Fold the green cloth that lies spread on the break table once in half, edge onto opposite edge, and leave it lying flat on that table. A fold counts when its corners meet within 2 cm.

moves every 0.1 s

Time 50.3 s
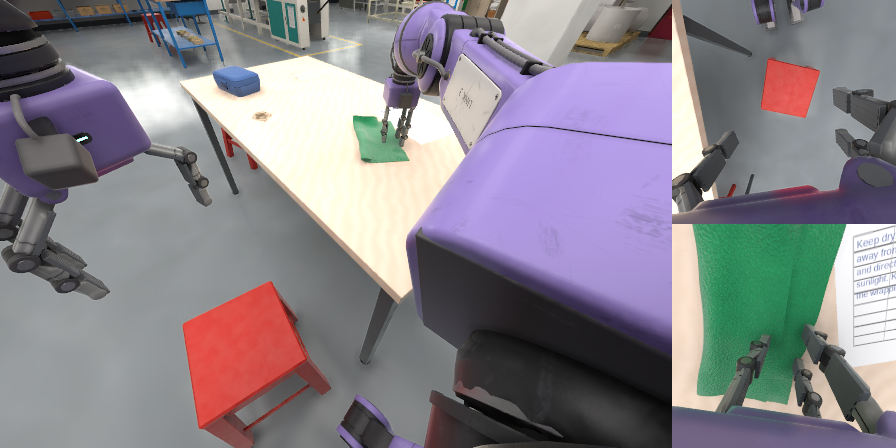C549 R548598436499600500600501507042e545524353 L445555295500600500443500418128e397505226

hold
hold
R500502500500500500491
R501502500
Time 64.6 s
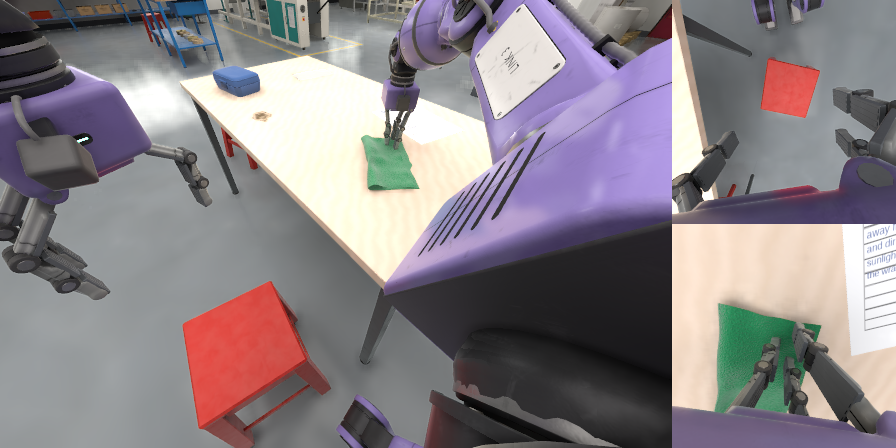C549 R547598431500600500600500502013e554512351 L445555295500600500443500418128e397505226

R506501500
R507500500
R506496500
R504491499
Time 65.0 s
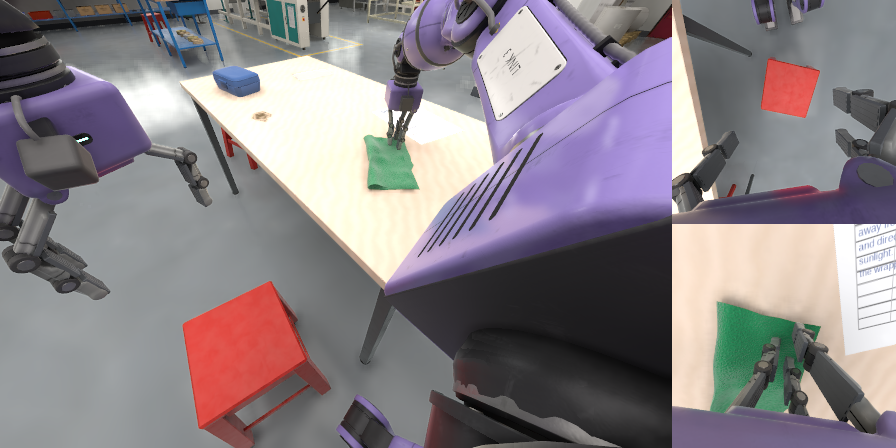C549 R549597431500600500600500502013e555512350 L445555295500600500443500418128e397505226

R501487497
R499484495e527502495
R498489496e523507496
R499497498
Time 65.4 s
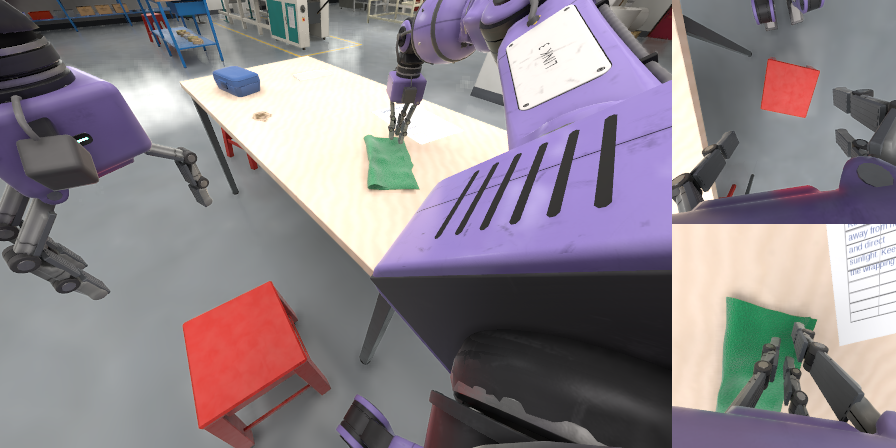C549 R549592430499600500600501502013e564512349 L445555295500600500443500418128e397505226

hold
R499500500
hold
hold
